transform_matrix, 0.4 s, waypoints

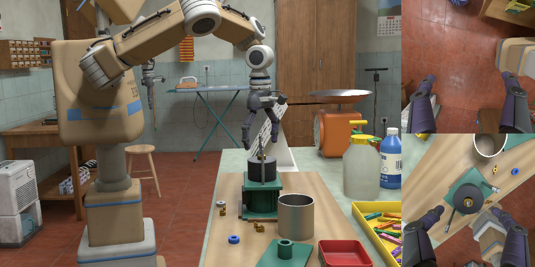R 446 -287 222, 0 0 -100, -86 -50 0, 93, tips 0 -55 146, 0 55 147. L 166 714 232, 0 0 -100, 0 -100 0, 126, tips 0 75 146, 0 -74 147. Base. Camera 117 -1365 470, 14 97 -19, 99 -15 -5
right matrix: 0.503 -0.864 -0.003 0.446 -0.864 -0.503 0.003 -0.287 -0.004 0.001 -1.000 0.222; gripper: 0.093; thumb: 0.000 -0.055 0.146; index: 0.000 0.055 0.147
left matrix: 1.000 0.001 -0.001 0.166 0.001 -1.000 -0.002 0.714 -0.001 0.002 -1.000 0.232; gripper: 0.126; thumb: 0.000 0.075 0.146; index: 0.000 -0.074 0.147
base: 0.000 0.000 0.000

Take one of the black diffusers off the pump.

right matrix: 0.502 -0.865 -0.002 0.446 -0.865 -0.502 0.003 -0.287 -0.003 0.000 -1.000 0.192
